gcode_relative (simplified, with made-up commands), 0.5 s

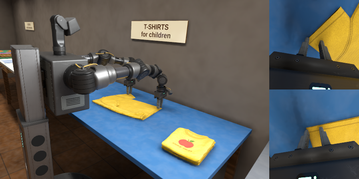R 699 -152 22, 0 0 -100, -96 -27 0, 31. L 694 222 21, 0 0 -100, -96 -26 0, 30. Base. Camera -254 -1024 544, 60 74 -30, 79 -62 5

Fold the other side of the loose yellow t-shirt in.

T1 G91 G1 X0.2 Y-0.1 Z-5.7
T2 G91 G1 X-0.4 Y-0.3 Z-4.3
